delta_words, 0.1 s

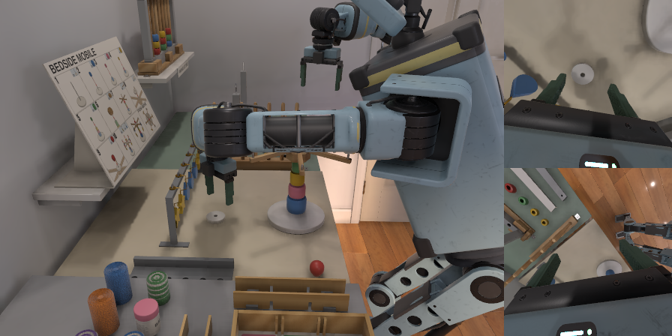R 227 331 1338, 0 100 0, 88 0 -48, 110. L -99 572 1011, 1 100 -2, 67 -2 -74, 78. Base. Camera 653, 0 43 90, 100 1 0

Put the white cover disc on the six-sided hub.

R right 0 L left 13 down 37 near 3 tipaway 0 B500500500
